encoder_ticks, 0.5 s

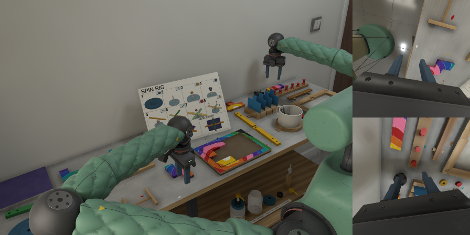R joints 121 69 -117 70 -80 95 -107, 774 -786 136, -1 1 -100, -96 -28 0, 55. L joints 120 49 -107 132 -72 82 -24, 549 147 112, 0 0 -100, 98 -21 0, 45. Torso joints 471. Base. Camera -146 741 889, 66 -56 -50, -67 -74 -7
3423,2835,714,2844,1134,3132,828,55,3413,2608,829,3548,1229,2980,1778,45,471,0,0,2048

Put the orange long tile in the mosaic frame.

3341,2747,679,2551,1190,3086,890,55,3414,2610,830,3548,1230,2981,1777,44,471,0,0,2048
